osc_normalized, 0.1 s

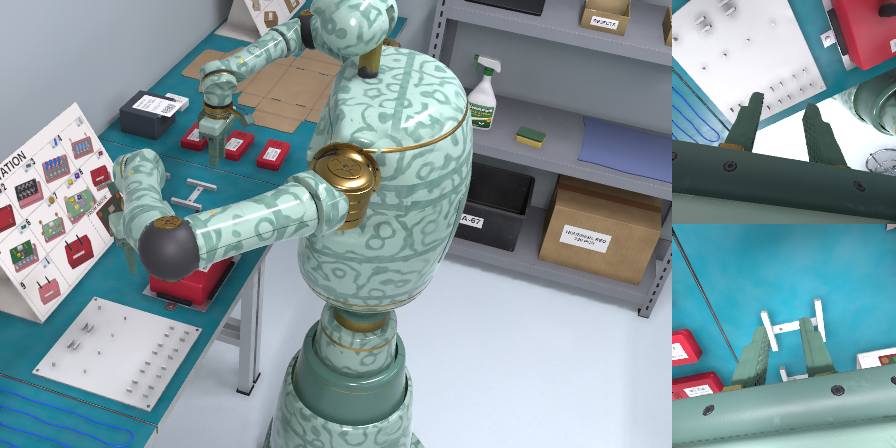R 412 -251 130, 0 0 -100, 12 99 0, 30. L 409 230 189, 0 0 -100, -75 -66 0, 40. Base. Camera -62 1337 1226, 8 -79 -61, -98 -18 10

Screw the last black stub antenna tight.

[0.000, 0.000, 0.000, 0.000, 0.000, 0.000, 0.45, 0.001, 0.023, -0.021, 0.000, 0.000, 0.000, 0.27, 0.000, 0.000, 0.000]
